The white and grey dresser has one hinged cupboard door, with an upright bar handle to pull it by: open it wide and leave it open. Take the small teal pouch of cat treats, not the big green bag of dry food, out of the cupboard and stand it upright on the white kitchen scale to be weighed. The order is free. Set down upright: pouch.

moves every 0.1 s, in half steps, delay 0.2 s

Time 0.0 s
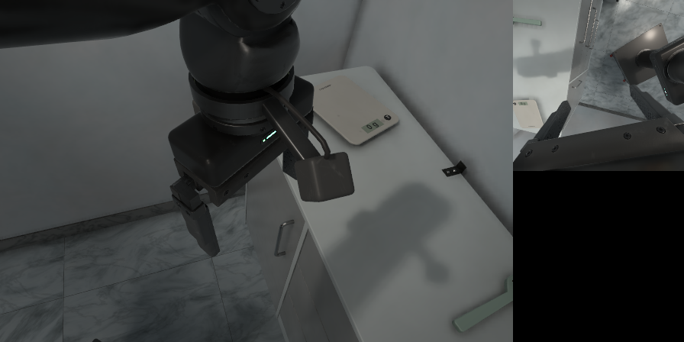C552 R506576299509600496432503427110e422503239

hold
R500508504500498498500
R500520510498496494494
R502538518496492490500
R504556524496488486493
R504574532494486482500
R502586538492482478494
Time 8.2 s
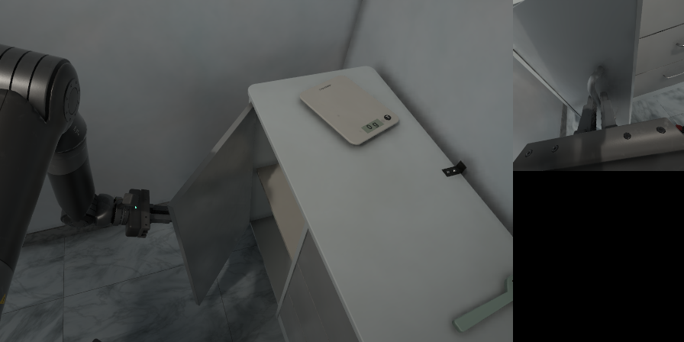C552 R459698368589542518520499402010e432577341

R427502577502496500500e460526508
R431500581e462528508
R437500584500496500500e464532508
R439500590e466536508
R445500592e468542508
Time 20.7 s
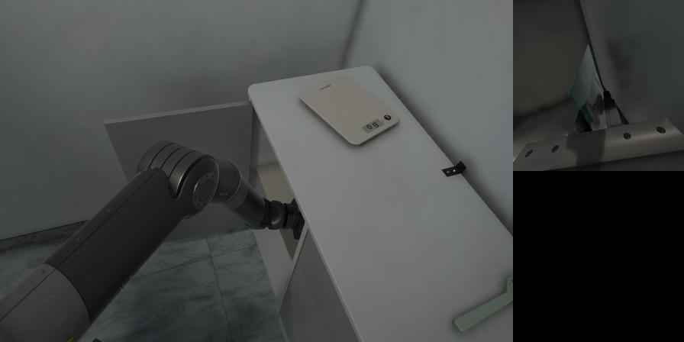C552 R569711370597524504504500400021e478608332

R424492495500494498500
R404492495500492500500
R392490495500490500500
R386490493500490500500
R384492495500490500500e448470520
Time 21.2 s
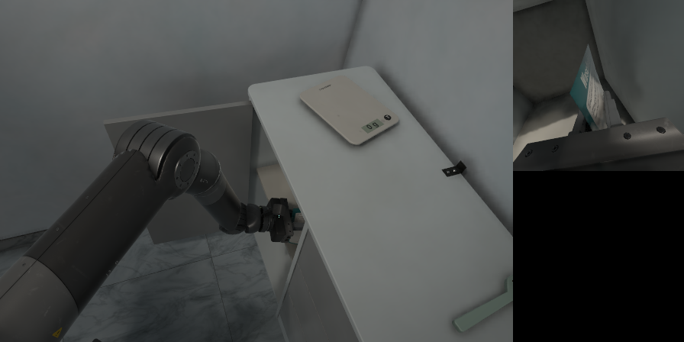C552 R548709369596524512512500401021e469600337

R384490495500490498500e448474516
R386488493500490498500
R388478495500490500500
R392466497500490500500
R406440501500492500500
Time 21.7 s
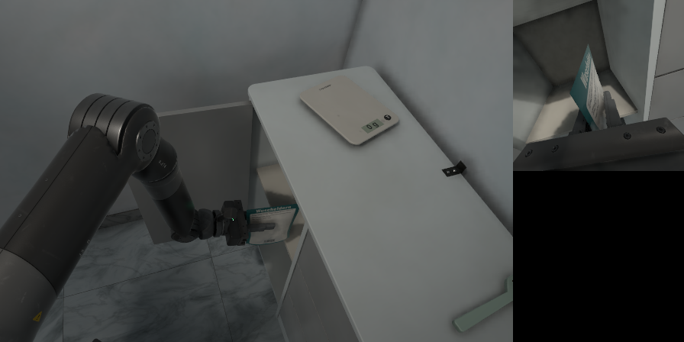C552 R518706367595524521522500402021e454592341

R424418503500496498500e460422490
R450400508
R472390510
R488384512
R494384512500502500500
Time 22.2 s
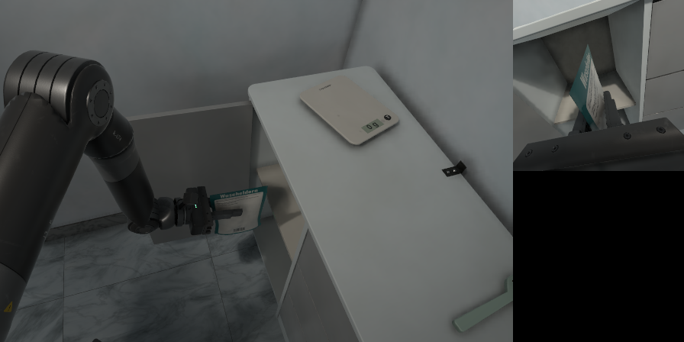C552 R500684369594524525526500403021e444571337

R498384512e492404448
R498382512502502498500e494408444
R498382512502502498500
R496384512
R496384514500502500500
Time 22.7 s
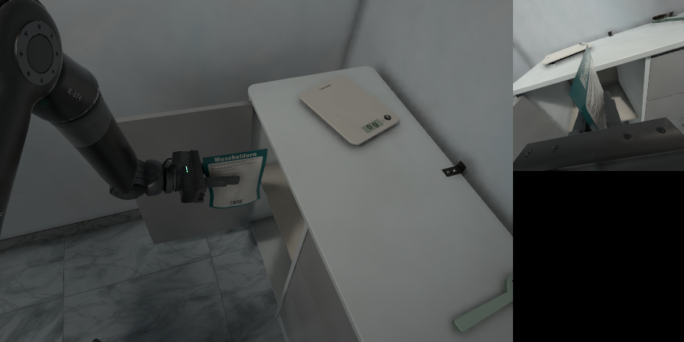C552 R499654372594524524525500403021e441545323

R498382512
R498384514500502498500
R504386516
R518392528502502498500
R536400538502504500500
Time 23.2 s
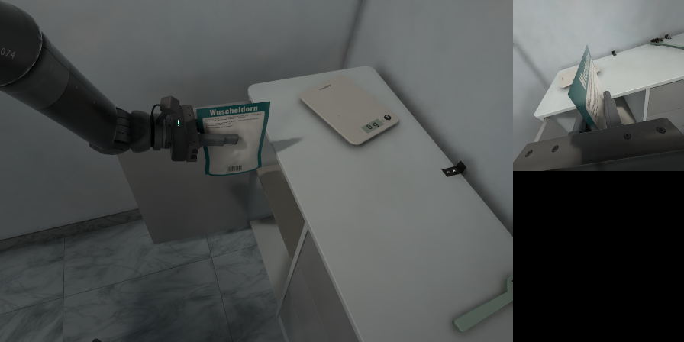C552 R499621376594524523523500403021e437527306

R558426552500504500500
R574452563500504498500
R585478569e540534536
R589494569500502498500
R593504569500502500500
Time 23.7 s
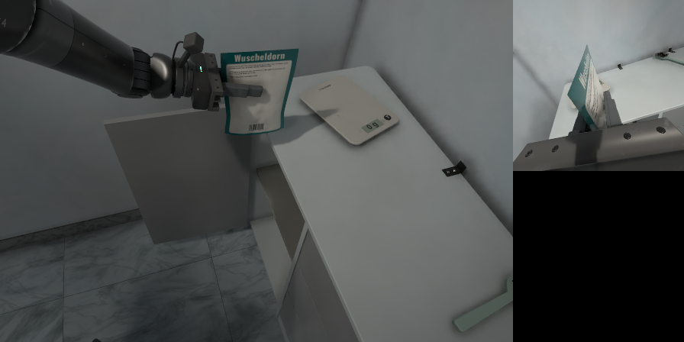C552 R514608390595524519520500402021e442527305

R591506569500502498500
R591506569500504498500
R589508569
R589508571500502500500
R589506567500502500500
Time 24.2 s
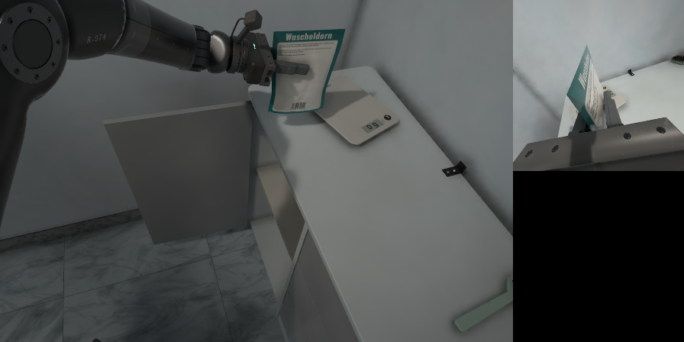C552 R538609408596524516516500401021e453543318

R582506563500502498500
R570506553500502498500
R550506540
R534502526
R516502514
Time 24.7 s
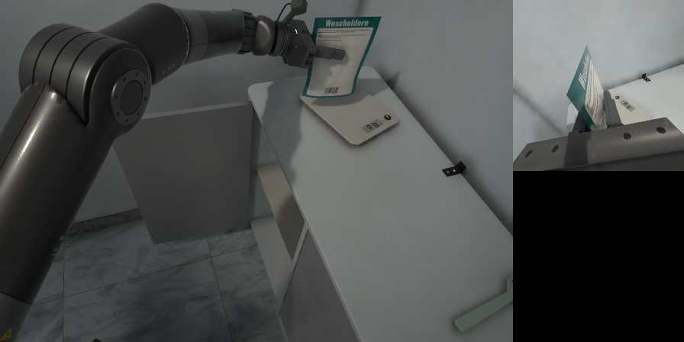C552 R558611423596525513514500401021e464563328

hold
hold
hold
R508506504
R518514508502500498500
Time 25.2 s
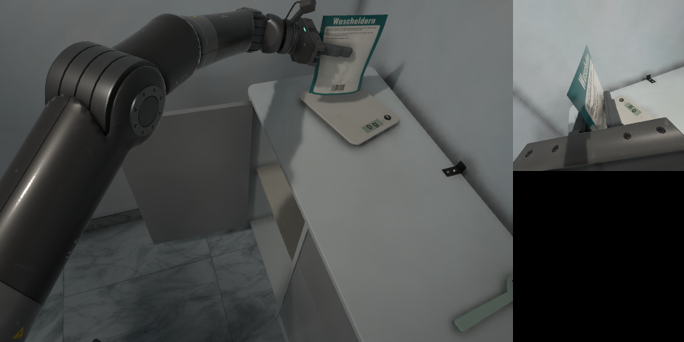C552 R560611425596524514514500401021e465567329

R528524510
R530528512502500498500
R526528510
R516524506
R508520502
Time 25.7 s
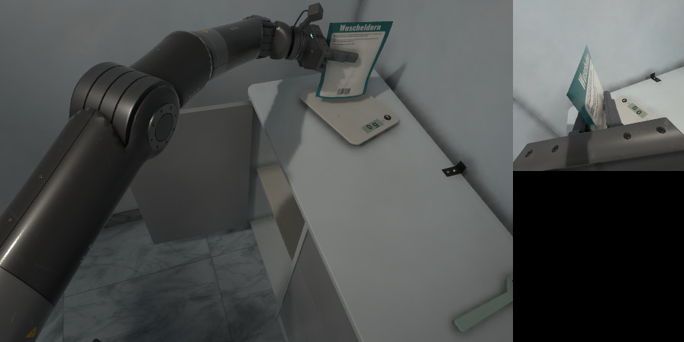C552 R566618428596524514514501401021e468577332

R502520500
R500510500
hold
hold
hold
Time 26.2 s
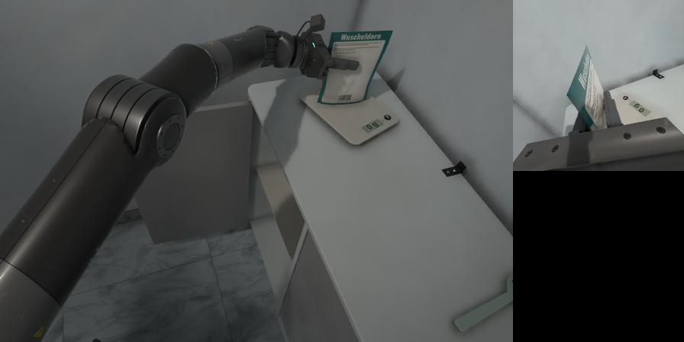C552 R567622428596523514514501401021e469580332

hold
R500500500
R500502500500500500540
R500502500500500500540
R498502500500500500540
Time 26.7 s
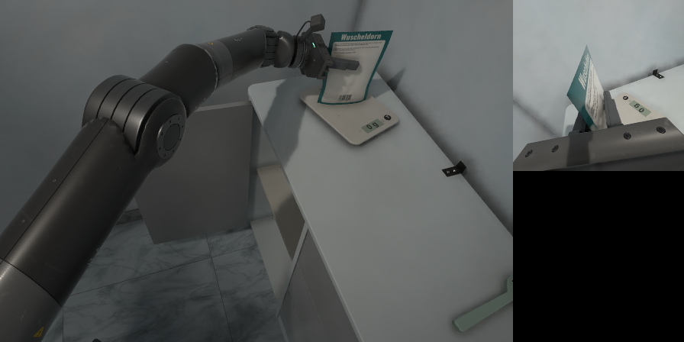C552 R567622428596524514514501401021e469580332

R498502500500500500540
R498500500500500500540
R500500500500500500539
hold
hold
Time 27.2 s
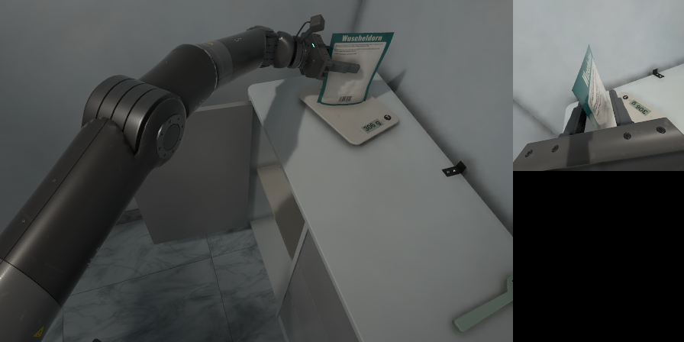C552 R567622428596524514514501401049e469580332

hold
hold
hold
R490496498e500490496
R476494496500500500505e494476496
